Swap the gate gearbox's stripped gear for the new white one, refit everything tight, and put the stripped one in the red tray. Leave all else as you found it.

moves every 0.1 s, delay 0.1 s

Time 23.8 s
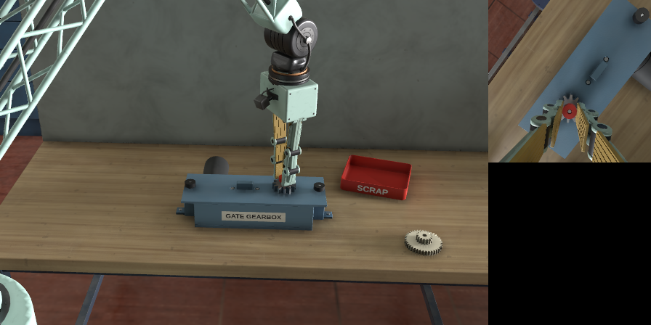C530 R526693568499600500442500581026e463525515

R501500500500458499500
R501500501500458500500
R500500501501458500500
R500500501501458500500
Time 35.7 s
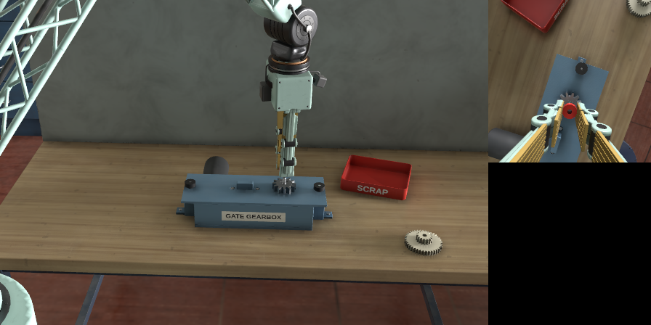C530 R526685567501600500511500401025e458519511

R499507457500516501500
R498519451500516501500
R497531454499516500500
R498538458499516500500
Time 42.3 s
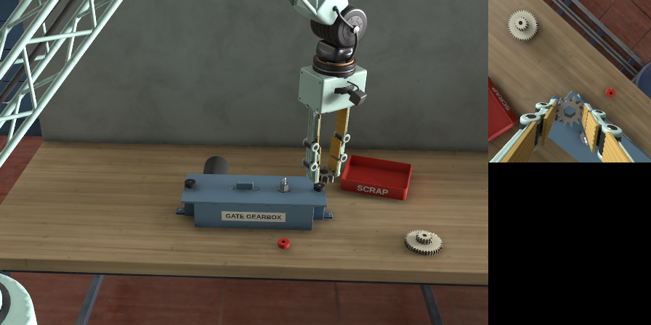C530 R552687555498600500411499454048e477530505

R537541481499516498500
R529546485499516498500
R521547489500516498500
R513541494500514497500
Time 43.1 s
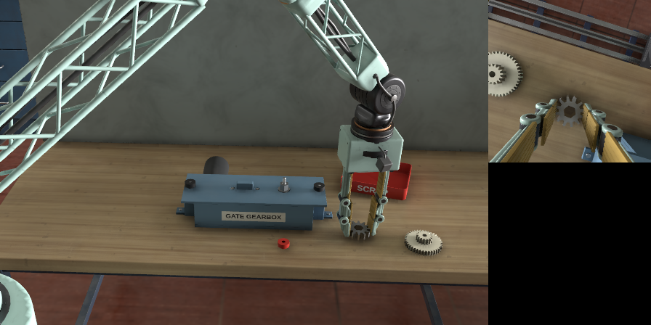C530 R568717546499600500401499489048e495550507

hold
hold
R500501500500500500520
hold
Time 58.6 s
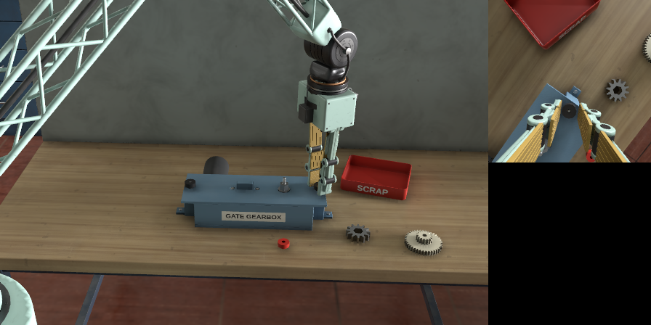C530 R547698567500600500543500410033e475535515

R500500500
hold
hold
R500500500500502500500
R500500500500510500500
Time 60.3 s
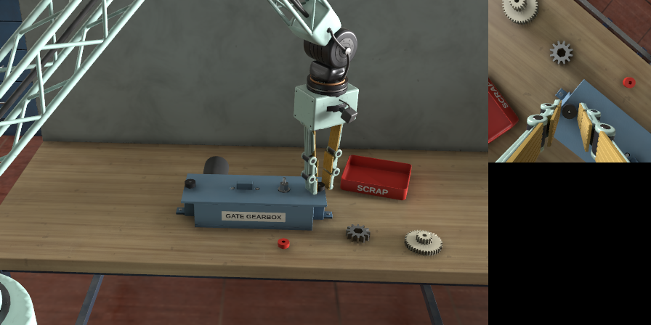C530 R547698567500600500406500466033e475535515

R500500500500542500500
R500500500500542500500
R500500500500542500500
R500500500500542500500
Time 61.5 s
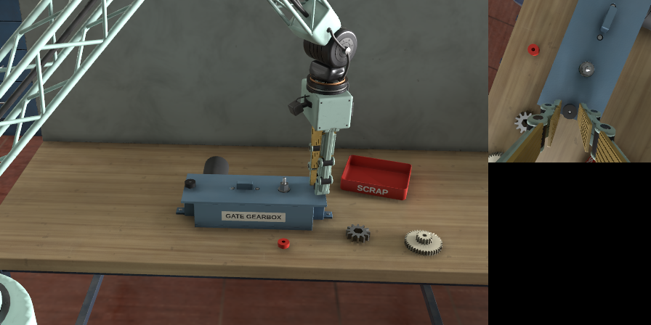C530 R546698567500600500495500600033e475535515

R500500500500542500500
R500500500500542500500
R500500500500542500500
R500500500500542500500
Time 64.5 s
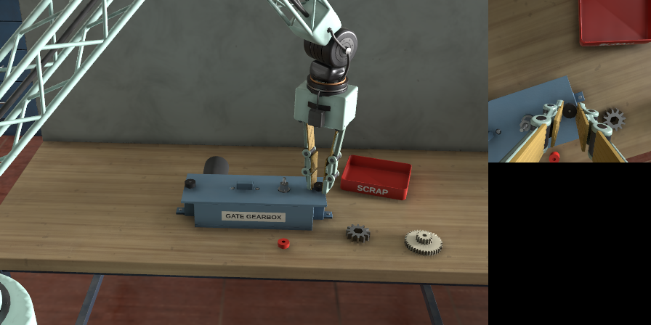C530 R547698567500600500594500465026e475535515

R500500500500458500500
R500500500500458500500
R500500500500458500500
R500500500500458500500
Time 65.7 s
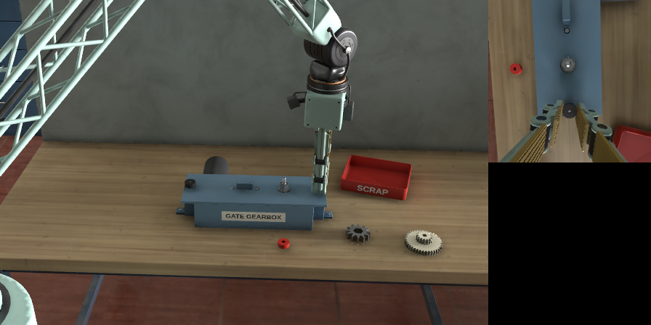C530 R547698567500600500506500600026e475535515

R499500499500458500500
R499500499500458500500
R499500499500458500500
R499500499500458500500
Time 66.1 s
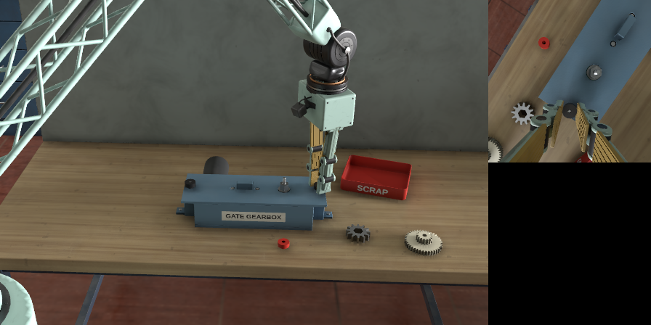C530 R547698567500600500447500585026e475535515

R499500499500458500500
R499500499500458500500
R499500499499458500500
R499500499499458500500
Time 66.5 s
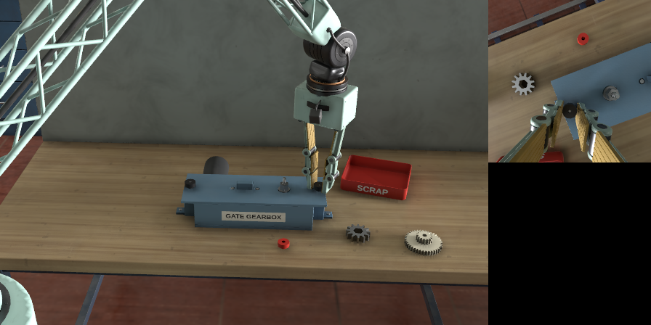C530 R547698567500600500405500531026e475535515

R500500499499458500500
R500500499500458500500
R500500499500458500500
R500500499500458500500
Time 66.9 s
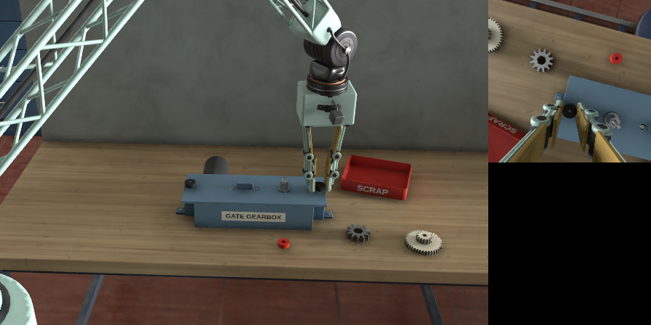C530 R547698567500600500402500478026e475535515

R500500499499458500500
R500500499499458500500
R500500499500457500500
R500500499500458500500
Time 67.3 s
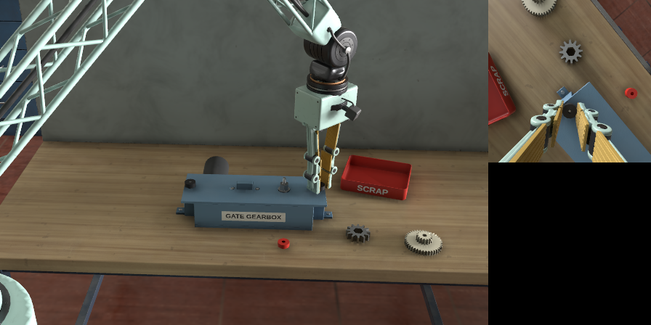C530 R546698567500600500434500425026e475535515

R500500499500458500500
R500500499500458499500
R500500499500458499500
R500500499500458500500
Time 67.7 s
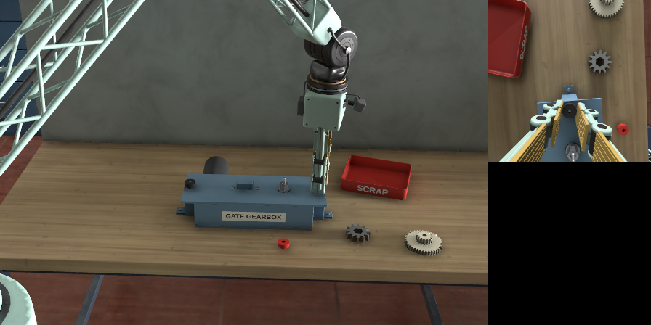C530 R546698567500600500489500401026e475535515

R500500500500462500500
R500500500500469500510
R500500500500481500507
R500500500500492500500
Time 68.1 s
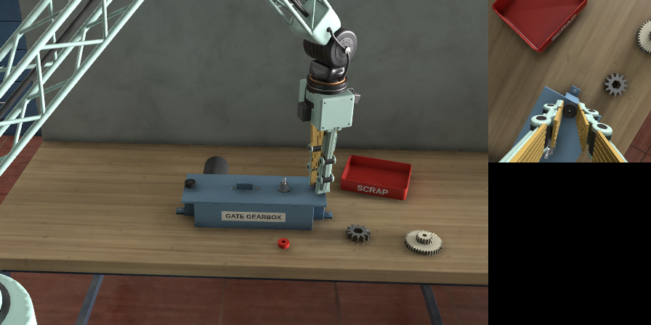C530 R546698567500600500541500409028e475535515

hold
R500500500
hold
hold
R500500500500510500500
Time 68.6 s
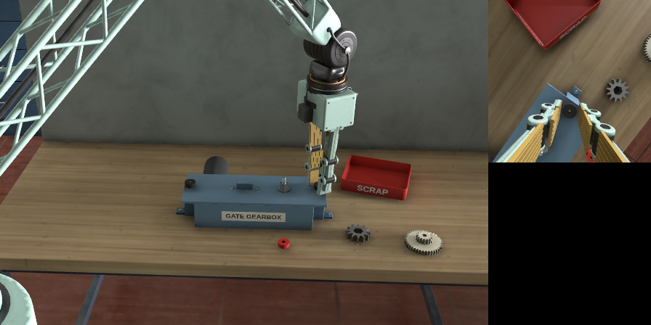C530 R546698567500600500542500409033e475535515

R500500500500521500500
R500500500500531500500
R500500500500537500500
R500500500500541500500
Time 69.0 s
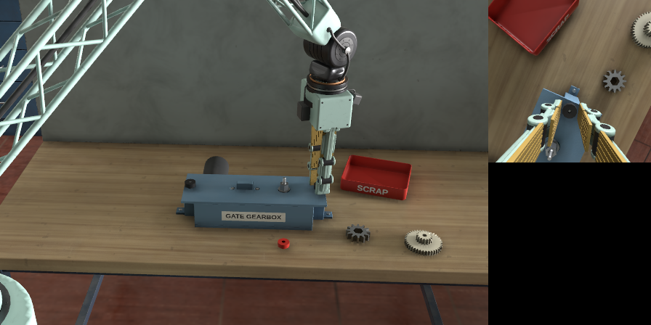C530 R546698567500600500510500400033e475535515

R500500500500542500500
R500500500500541500500
R500500500500541500500
R500500500500541500500
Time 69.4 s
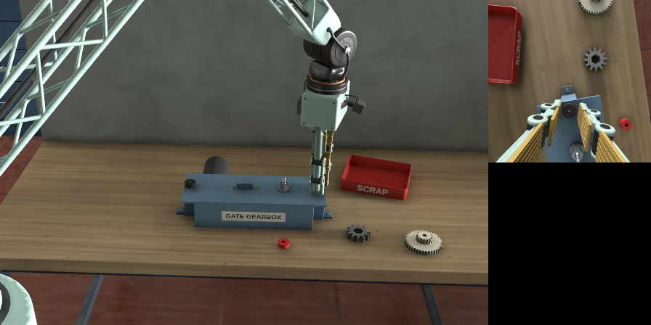C530 R546698567500600500451500413033e475535515

R500500500500541500500
R500500500500541500500
R500500500500542500500
R500500500500542500500
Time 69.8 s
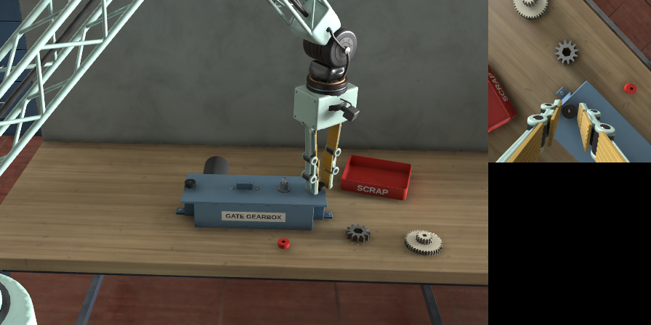C530 R546698567500600500410500456033e475535515

R500500500500541500500
R500500500500541500500
R500500500500541500500
R500500500500541500500
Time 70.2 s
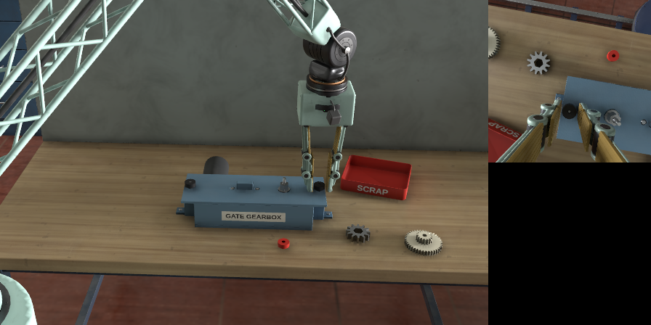C530 R546698567500600500403500523033e475535515

R500500500500541500500
R500500500500541500500
R500500500500541500500
R500500500500542500500
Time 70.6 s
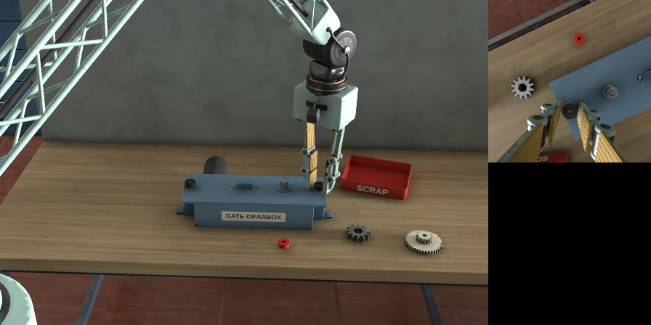C530 R546698567500600500428500569033e475535515

R500500500500542500500
R500500500501541500500
R500500500501541500500
R500500500500541500500
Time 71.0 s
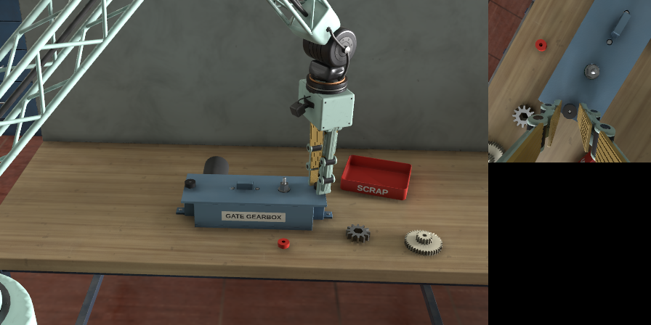C530 R546698567500600500488500599033e475535515

R500500500500541500500
R500500500500541500500
R500500500500541500500
R500500500500541500500
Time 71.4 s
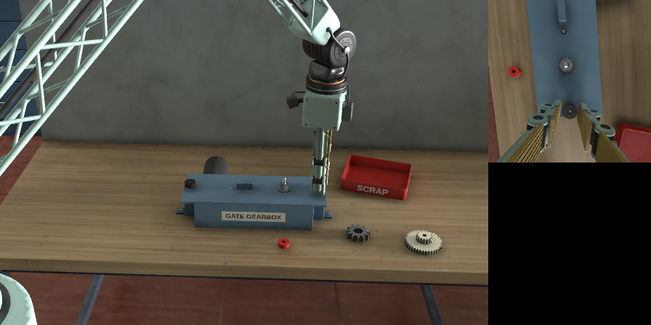C530 R547698567500600500540500592033e475535515

R500500500500542500500
R500500500500542500500
R500500500500541500500
R500500500500541500500
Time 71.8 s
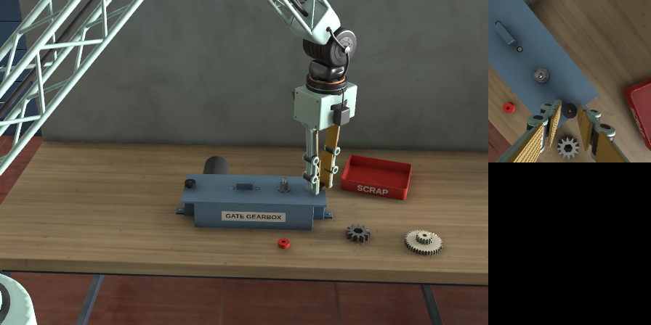C530 R547698567500600500585500552033e475535515

R500500500501541500500
R500501500501541500500
R500500499500541500500
R500499500500542500500
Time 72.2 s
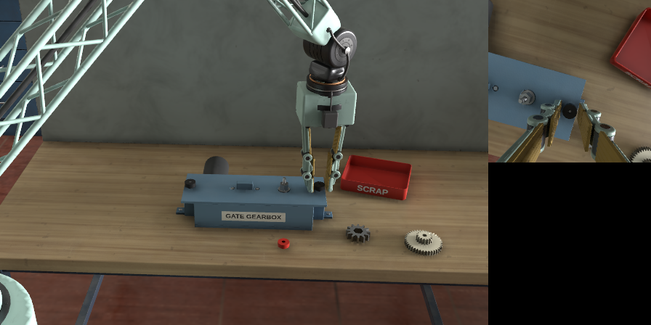C530 R546698567500600500599500487033e475535515

R500500501500539500500
R500500500500532500500
R500500500500522500500
R500500500500511500500
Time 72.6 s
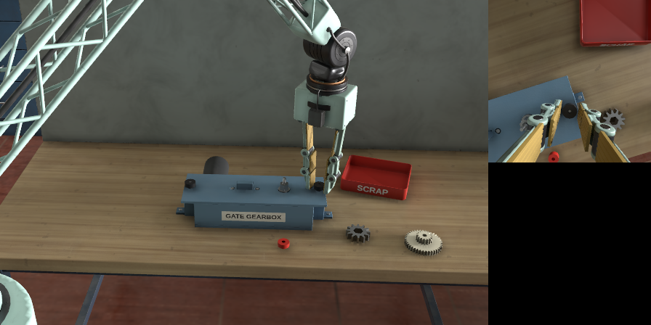C530 R547698567500600500584500445033e475535515

hold
hold
R500500500500500500490
hold
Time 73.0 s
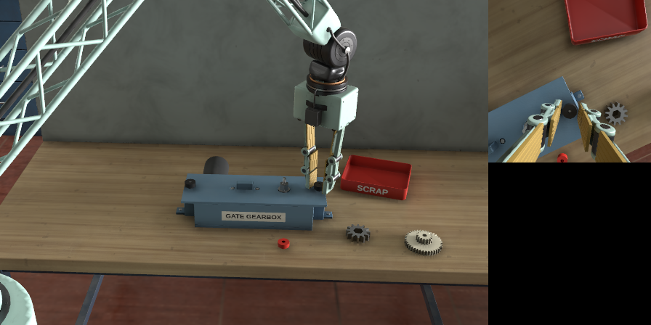C530 R547698567500600500580500440033e475535515

hold
hold
hold
hold
R500500500500496500496
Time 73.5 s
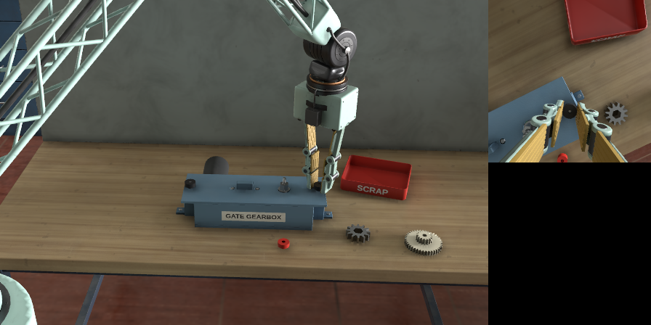C530 R547698567500600500580500441025e475535515

R500500500500487500500
R500500500500477500500
R500500500500467500500
R500500500500461500500
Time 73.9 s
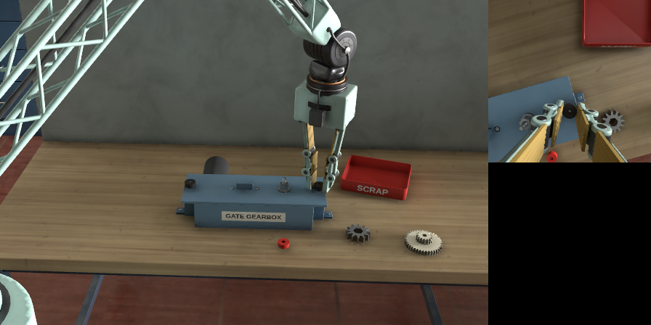C530 R547698567500600500595500468025e475535515

R500500500500458500500
R500500500500458500500
R500500500500458500500
R500500500500458500500
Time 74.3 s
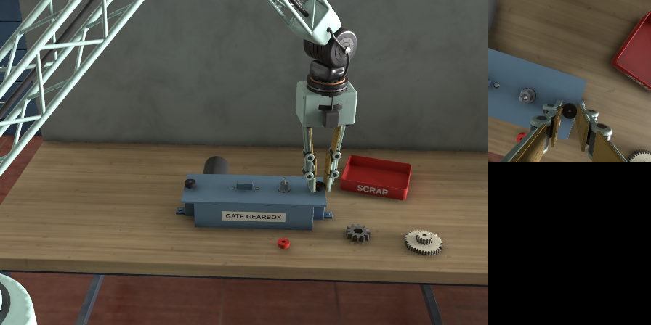C530 R547698567500600500596500528025e475535515

R500500500500458500500
R500500500500459500500
R500500500500459500500
R500500500500458500500
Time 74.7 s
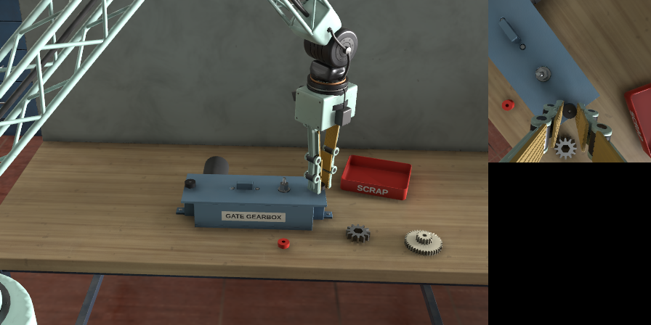C530 R547698567500600500562500578025e475535515

R499500500500458500500
R499500500500458500500
R499500500500458500500
R500500499500459500500
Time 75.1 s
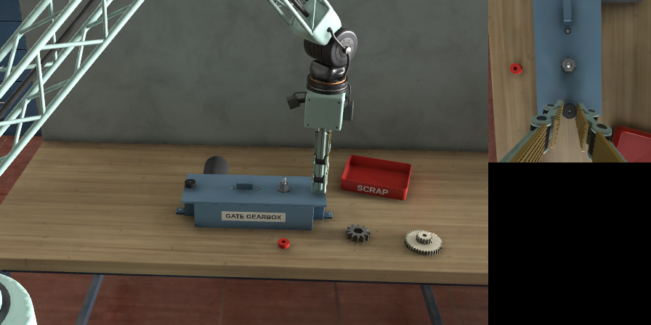C530 R546698567500600500505500600025e475535515

R500500500500459500500
R500500500500458500500
R500500500500458500500
R500500500500458500500
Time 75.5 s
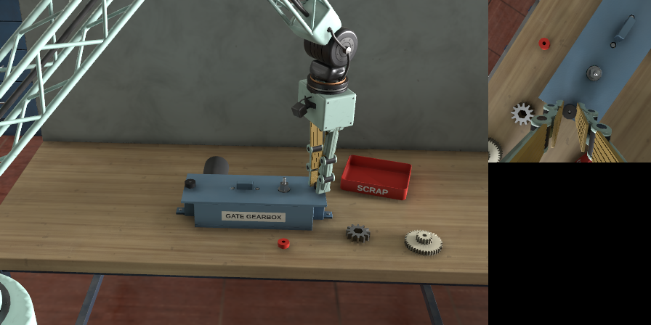C530 R546698567500600500447500585025e475535515

R500500500500458500500
R500500500500458500500
R500500500500459500500
R500500500500459500500
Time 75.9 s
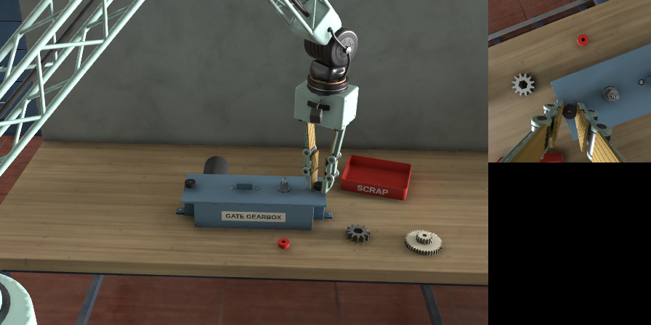C530 R547698567500600500408500539025e475535515

R500500500500458500500
R500500500500458500500
R500500500500458500500
R500500500500458500500
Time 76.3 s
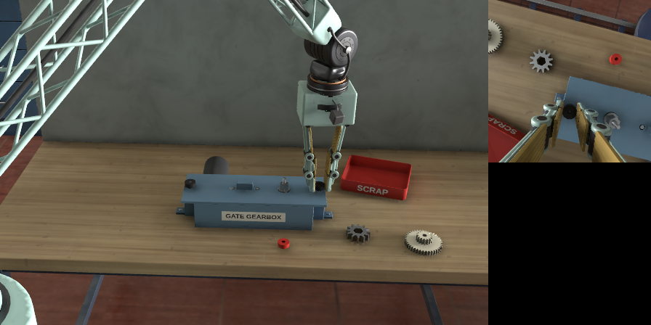C530 R547698567500600500402500478025e475535515

R499500500500458500500
R499499500500459500500
R499499500500459500500
R499499500500458500500
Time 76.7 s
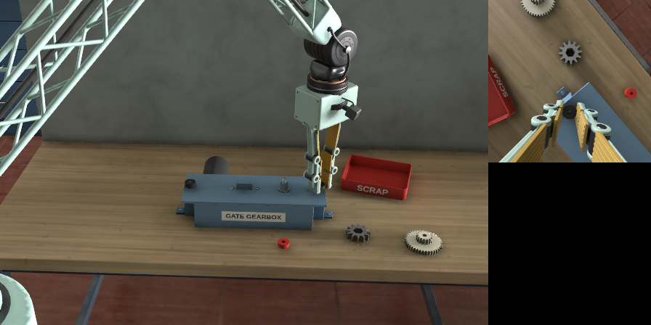C530 R547698567500600500438500421025e475535515

R499498500500458500500
R499498500500458500500
R499498500500459500500
R499499500500464500500
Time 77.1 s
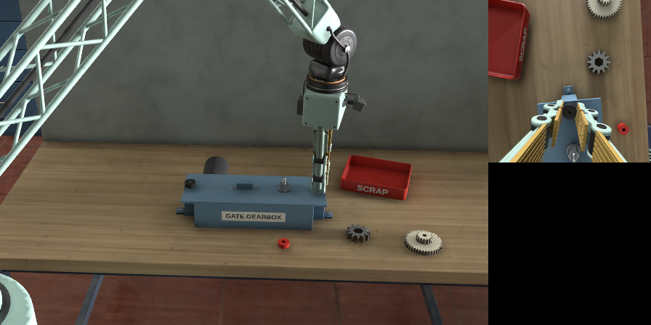C530 R547697567501600500488500401025e475534515

R500500500500471501500
R500500500500482501500
R500500499500492500500
hold
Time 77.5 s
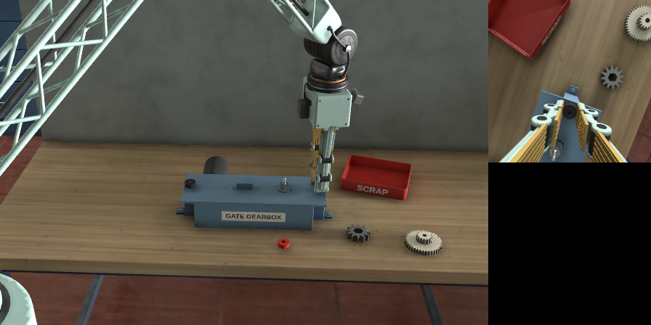C530 R547697567500600500517500401025e475535515

hold
R500494500
R500489500500501501500
R500482500500504500500
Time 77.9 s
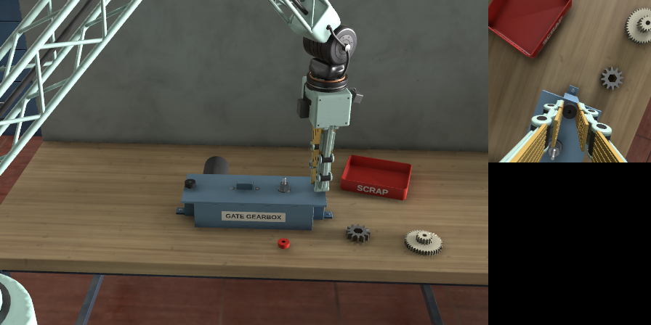C530 R547695567500600500517500401025e474533515

R502480500500509500500
R510484500500513500500
R519493499500515501500
R529507499500516501500
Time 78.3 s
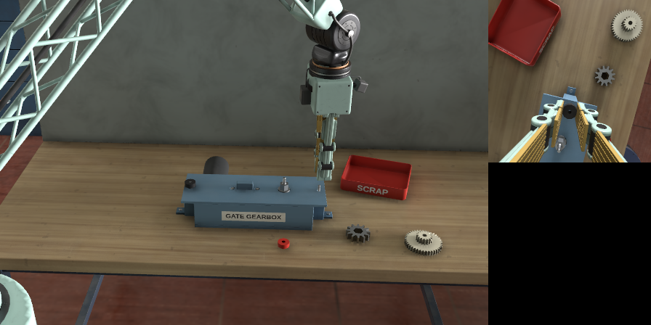C530 R550689567500600500500500400024e474532513

R536520499500516500500
R537532500500516499500
R533539499500516498500
R524542499501517498500
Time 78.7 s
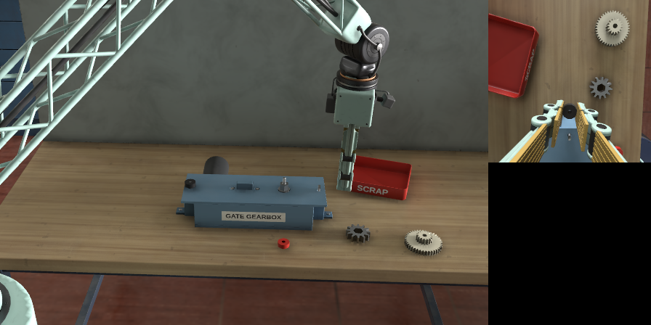C530 R565700566498600499476499403024e486546515

R515542500501516498500
R508535500501513498500
R503525500500510498500
R501515500500506498500
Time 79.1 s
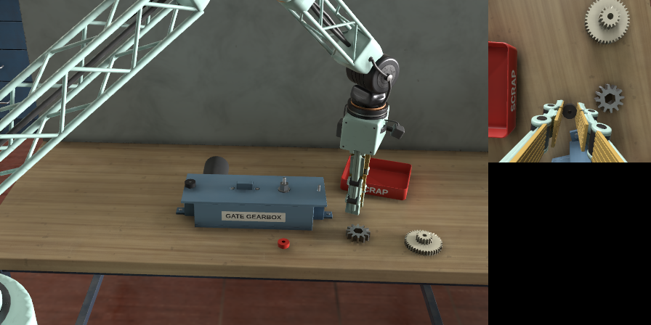C530 R569715566499600500458499409024e493555518

R500510500
R500506500
hold
hold
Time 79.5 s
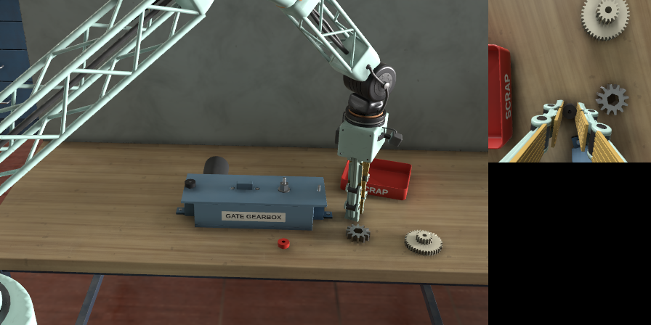C530 R569717566500600500456500410025e493556518

hold
R500501500500500500515
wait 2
R500500500
hold
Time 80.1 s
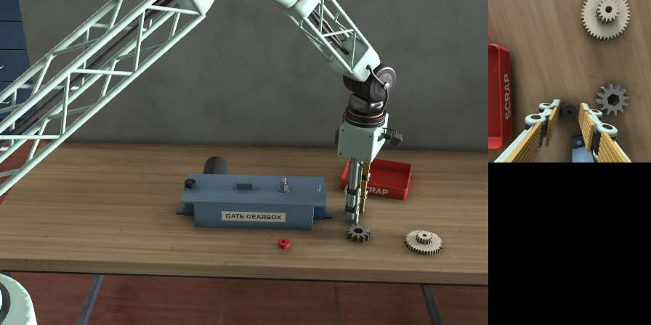C530 R569717566500600500456500410040e493556518

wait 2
R500494500
R500486500500501500500
R500473500500505500500
R499464500500509500500
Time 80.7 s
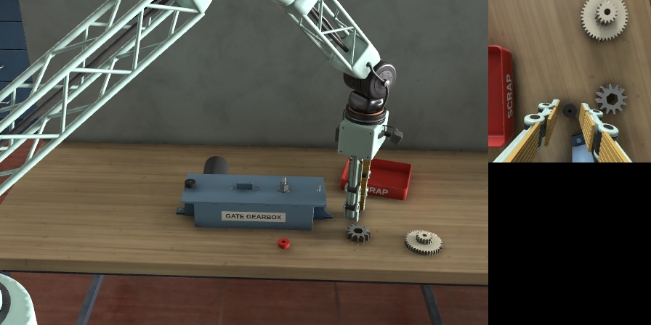C530 R569714566500600500455500411040e491553517

R493458501500513500500
R485459501500515501500
R471465502500516501500
R458470501500517501500
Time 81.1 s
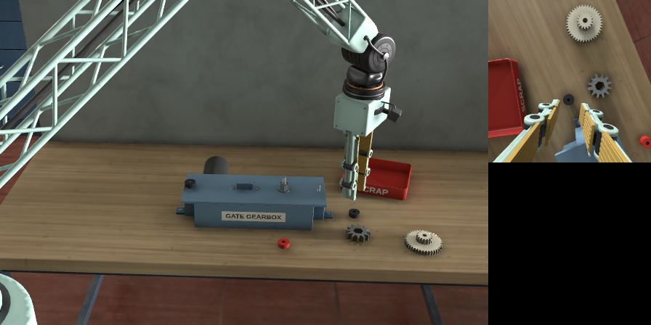C530 R565697567500600500438501421040e483541514

R449476502499517501500
R447480502499517501500
R445486503499517501500
R444488502499518502500
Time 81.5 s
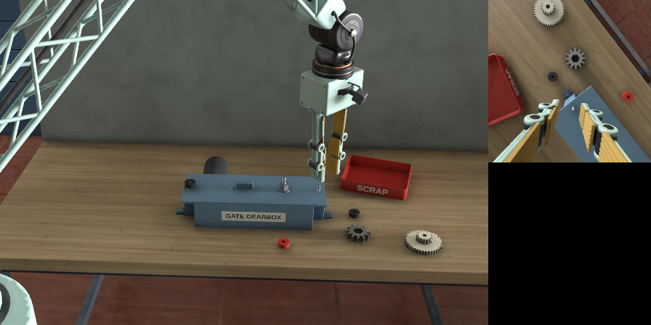C530 R544687567502600501421502439040e467526512

R445490503499517502500
R444491502499517502500
R444493502500517502500
R443494502500517503500
